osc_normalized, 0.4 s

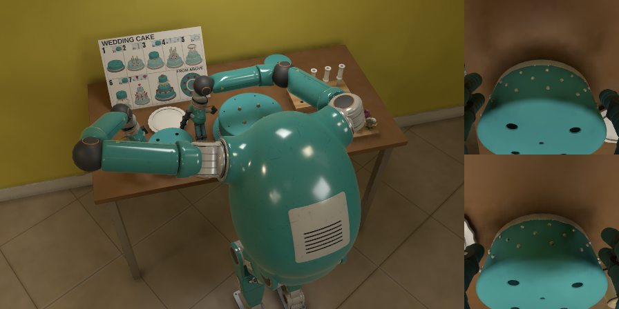R 429 189 792, -6 29 -96, -98 -18 1, 121, tips 0 -70 146, 12 69 147, -12 69 147. L 408 360 795, 1 -27 -96, 100 5 0, 122, tips 0 70 145, 12 -69 147, -12 -69 147. Base. Camera -763 486 2104, 61 -24 -76, -37 -93 0

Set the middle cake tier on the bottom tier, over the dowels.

[-0.012, 0.086, -0.143, 0.000, 0.000, 0.000, -0.92, 0.000, 0.000, 0.000, 0.000, 0.000, 0.000, 0.000, 0.000, 0.000, 0.008, -0.092, -0.149, 0.000, 0.000, 0.000, -0.92, 0.000, 0.000, 0.000, 0.000, 0.000, 0.000, 0.000, 0.000, 0.000, 0.000, 0.000, 0.000]
